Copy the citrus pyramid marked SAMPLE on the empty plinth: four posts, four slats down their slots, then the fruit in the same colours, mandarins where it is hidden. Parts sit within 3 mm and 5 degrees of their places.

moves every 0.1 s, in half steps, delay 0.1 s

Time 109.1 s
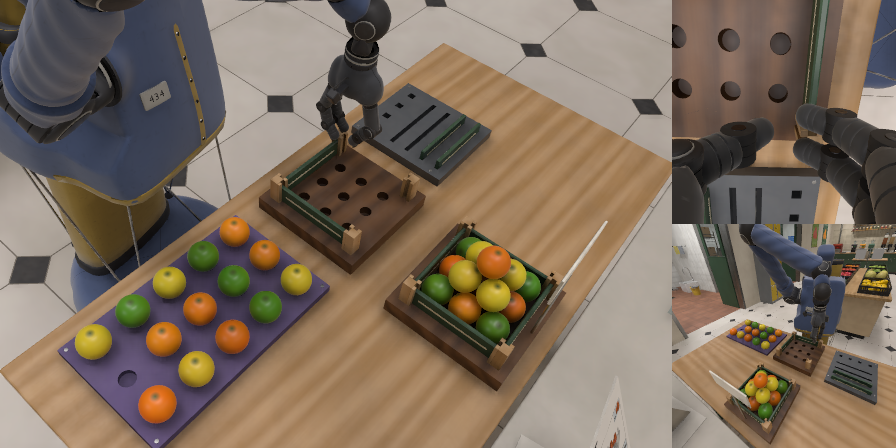C550 R522709477495600503423495564016t500480677i515519678m485519678e444582402

R614522558497500496500
R615524556498500495500e587526581
R614524558497500494500
R614524558
R611526556
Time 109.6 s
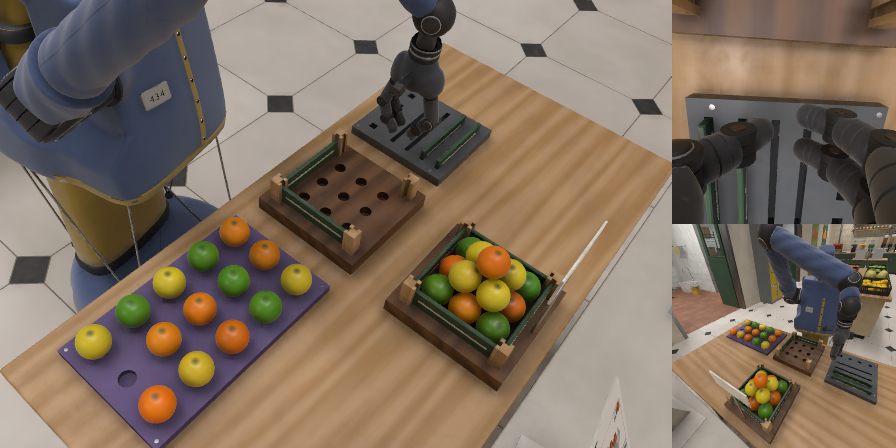C550 R556715493497600500423498564016t500480677i515519678m485519678e473590429

R597522548498500495500
R579518540e548530566
R553510528e533522548
R531506518
R514502508
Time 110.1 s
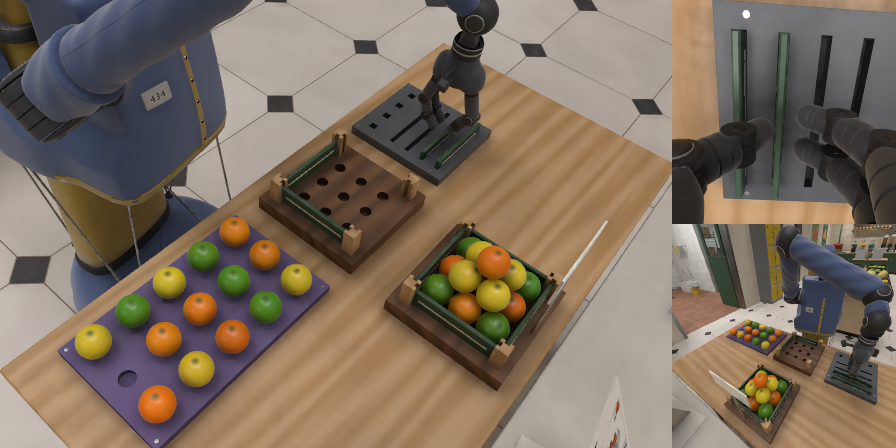C550 R575720502498600499423499564016t500480677i515519678m485519678e485597444

hold
hold
hold
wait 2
R498498499
hold
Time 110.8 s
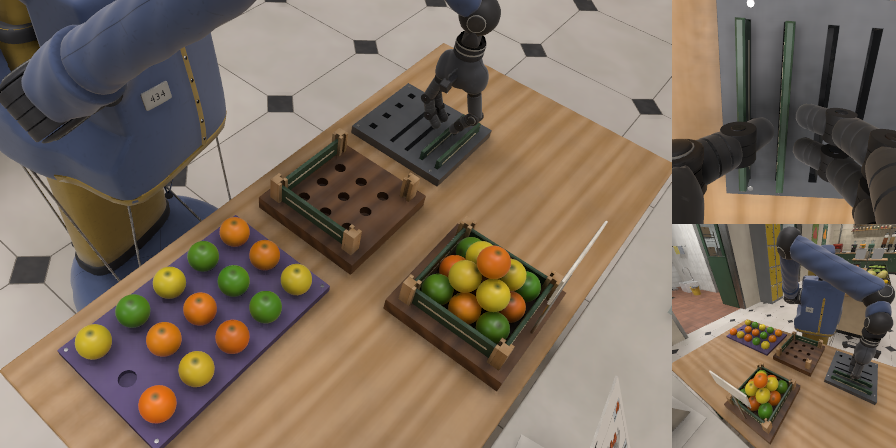C550 R576720503499600500423500564016t500480677i515519678m485519678e485597444

hold
hold
R498504503
R498512503
R498524503
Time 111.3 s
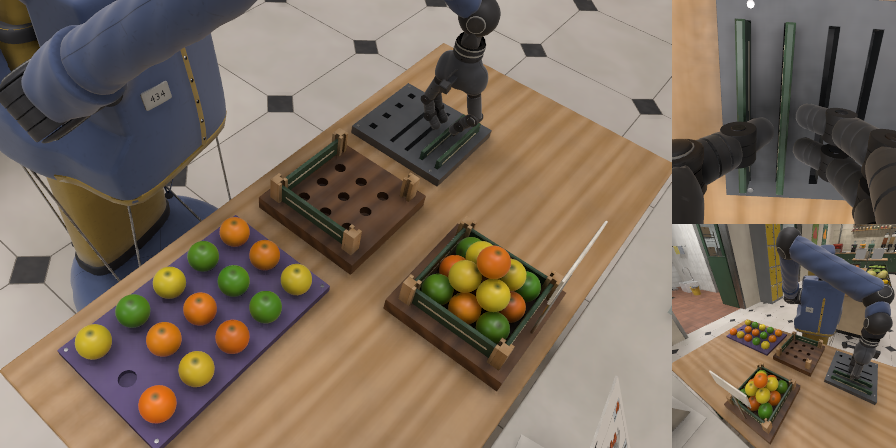C550 R576722503499600500423500564016t500480677i515519678m485519678e486598444

R499530502
R499526502
R499516502
R499506502
hold
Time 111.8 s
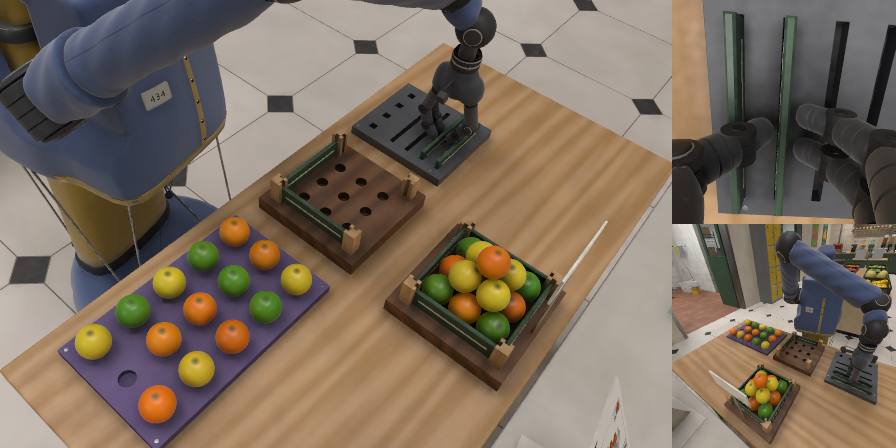C550 R576727503499600500423500564016t500480677i515519678m485519678e488601443

hold
Rt500504500i500496500m500497500
Rt500505500i500495500m500496500
Rt500505500i500495500m500496500
Rt500505500i500495500m500496500
Rt500505500i500495500m500496500
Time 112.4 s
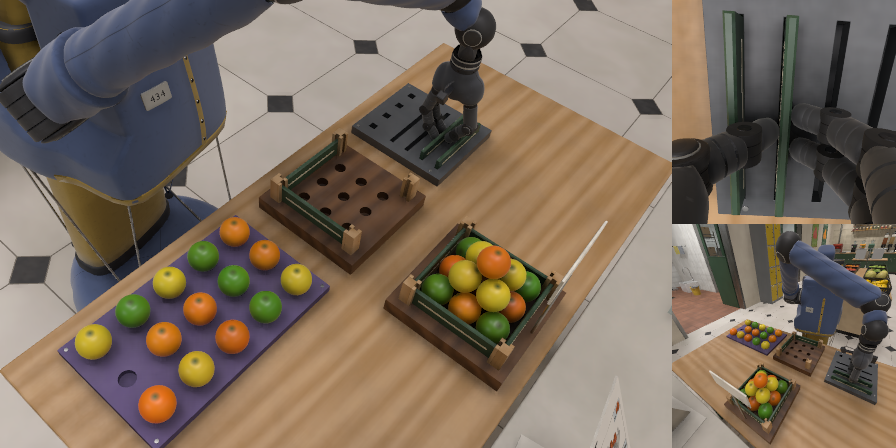C550 R576727503499600500423500564008t500485677i515515678m485515678e488601443

Rt500501500i500499500m500496500
Rt500502499i500498499m500499500
R499492502t500507497i500494497m500496498
R499482502t500513495i500490496m500493497
R499468502t500516493i500488495m500490495
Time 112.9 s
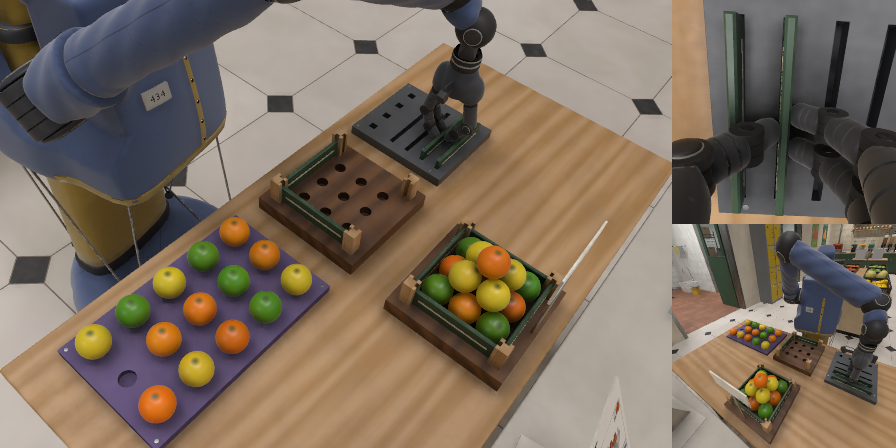C550 R576727503499600500423500564004t500486677i515513678m485513678e488601443

R497456501t500514493
R492446493t500514493i500487495m500489495
R484440480m500489496
R467440452499500502500e456462473
R454446426e446460449
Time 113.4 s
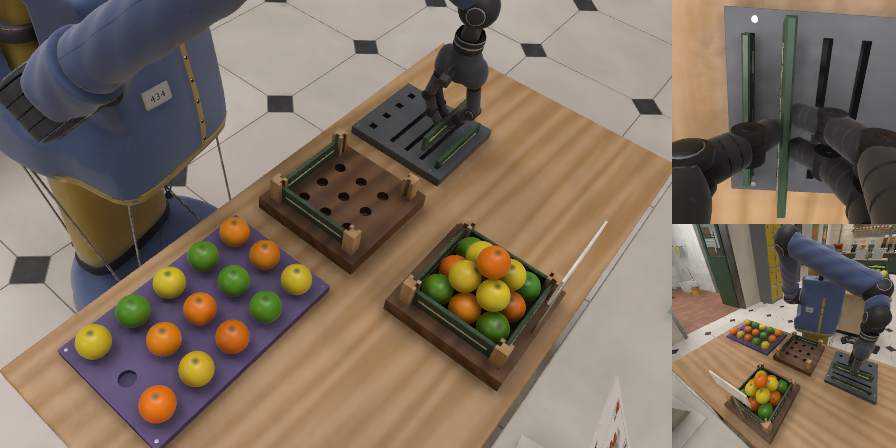C550 R573714500499600500423500564003t500488676i515513678m485513678e482595442

R445456407501500503500e439464429
R439468397503500504500e438472419
R437478396e438478419
R436482397500500504500e438482423
R436484397502500505500e437486428
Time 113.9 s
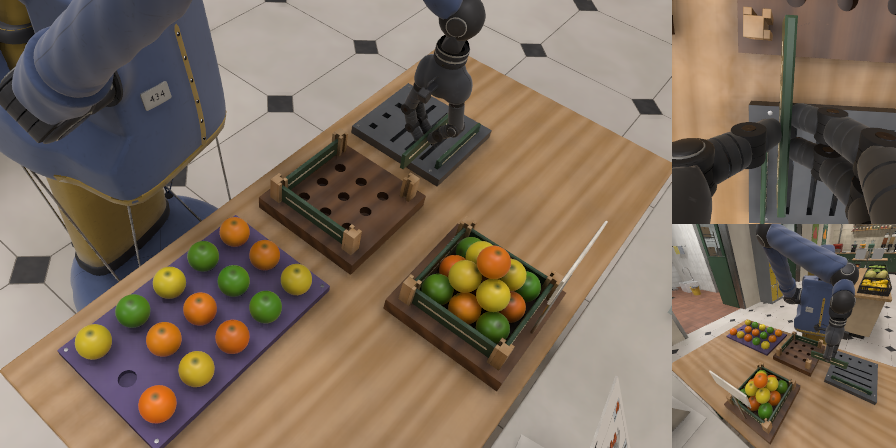C550 R558705474498600501423498564003t500488676i515513678m485513678e465585423

R438484398e435488431
R438484398500500504500e434488438
R440486402500500504500e436490443
R449496416e447496452
R459502434e466510451
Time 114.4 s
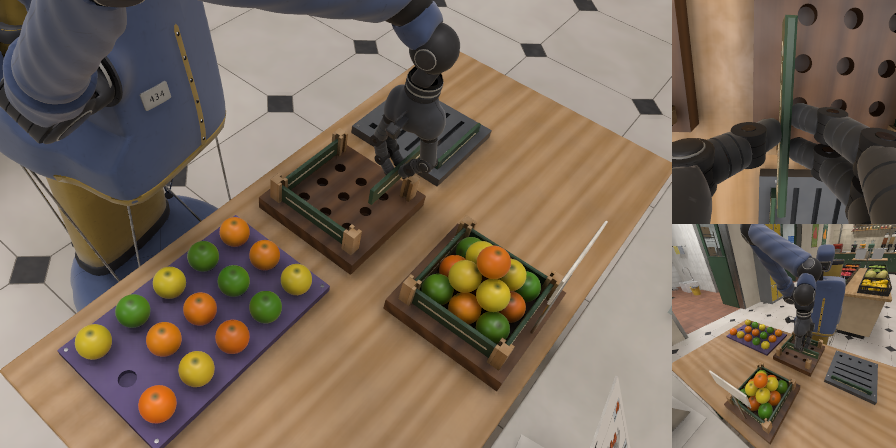C550 R540702444496600503423495564003t500488676i515513678m485513678e443581401

R476510461499500502500e489524455
R489516482e504526468
Re510516487
R499500502
hold
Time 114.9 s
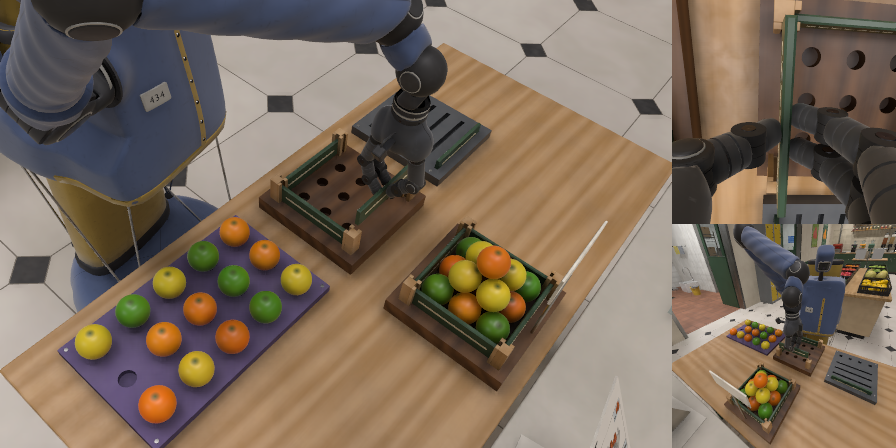C550 R537704439495600503423494564003t500488676i515513678m485513678e441585394

hold
R499500502499500502500
R497502501496502503500
R498504499495504502500
R498506499495504502500
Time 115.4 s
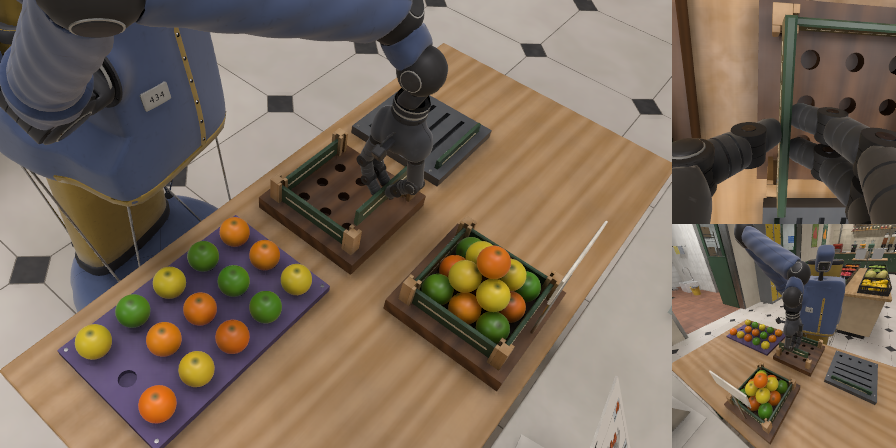C550 R537705438494600502424494565003t500488676i515513678m485513678e442585395

R497508501
R500506504
R500506504
R502504505
R502502505
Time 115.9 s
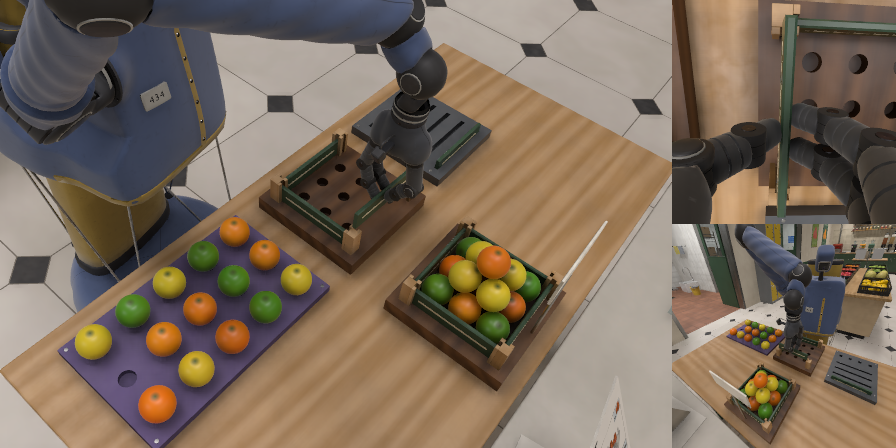C550 R537707438493600500425495566003t500488676i515513678m485513678e443585396

R502502505501500498500
R501504503
R497506501501500498500
R497508501501500498500
R499508502504500497500
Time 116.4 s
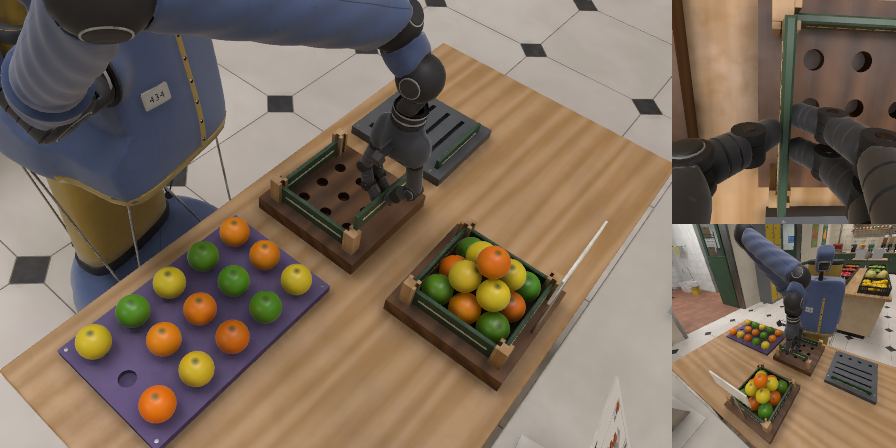C550 R537709438494600501425495565003t500488676i515513678m485513678e444587395

R499506502504500497500
hold
hold
hold
hold
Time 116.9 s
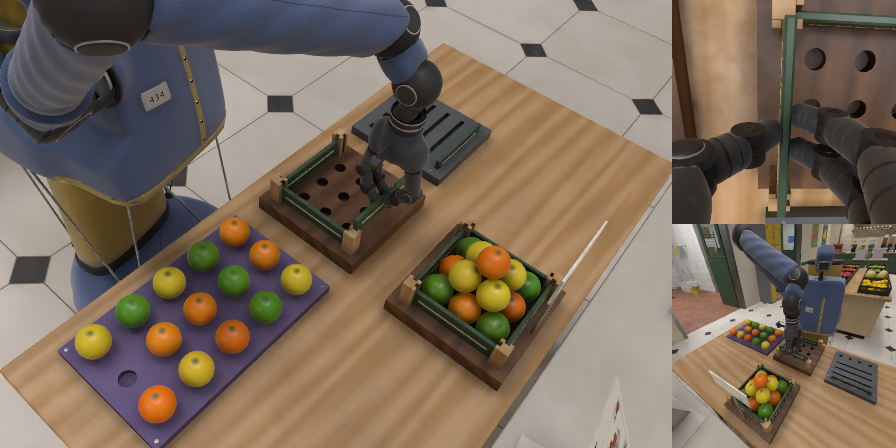C550 R537711438496600503425495565003t500488676i515513678m485513678e443588392

hold
hold
R500498504
hold
hold
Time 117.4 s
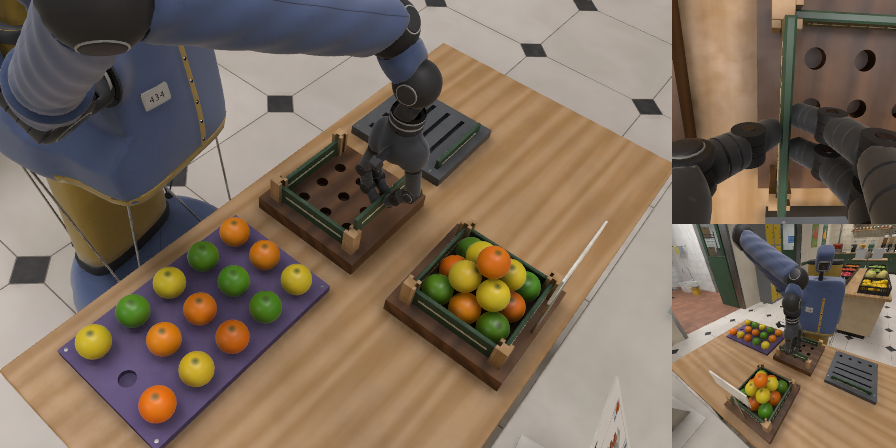C550 R537711438496600503425495565003t500488676i515512678m485513678e443588392

hold
R499502502501500498500
R501510503
R502522501
R501530503
R499532502e514514492
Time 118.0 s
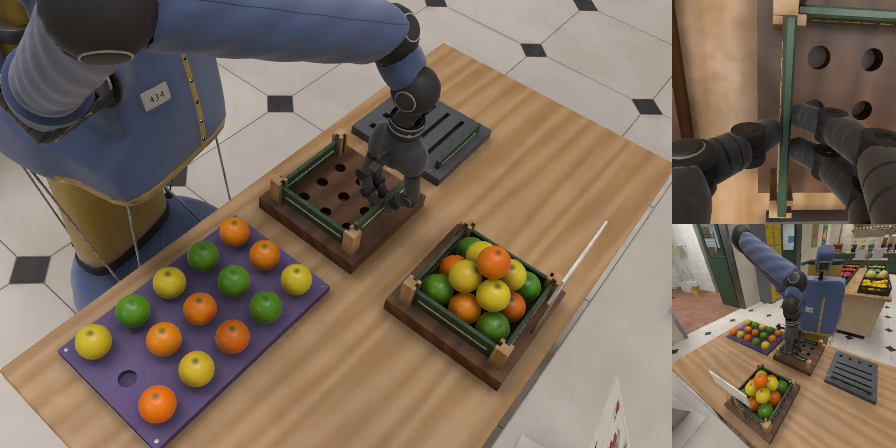C550 R537714438496600503424495565003t500488676i515513678m485513678e444590390

R499528502
R498518503
R498512503
hold
hold
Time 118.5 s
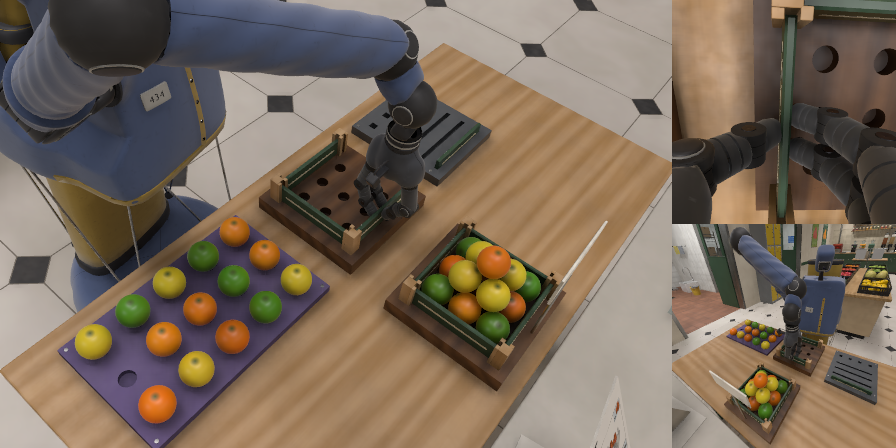C550 R537720438496600503424495565003t500488676i515513678m485513678e447593389

R499498502t500510496i500491496m500491496
R499496502t500503499i500497499m500497499
R499492502t500499500i500501500m500501500
R499486502t500498500i500502500m500502500
R501476503t500497500i500503500m500503500
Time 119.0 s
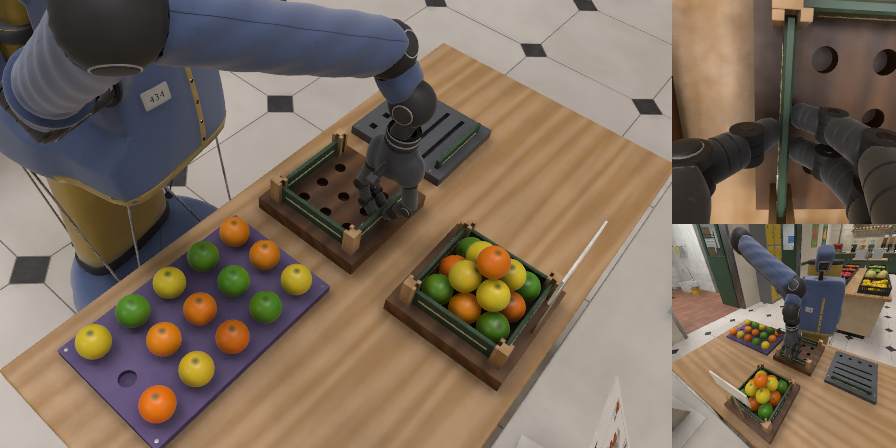C550 R537720438496600503424495565006t500486677i515514678m485514678e446592389

R501468503t500496500i500504500m500504500
R504458509t500495500i500504500m500504500
R512454520m500502500e499482522
R533460544m500501500e523484541
R553472569498500499500t500499500e549494555
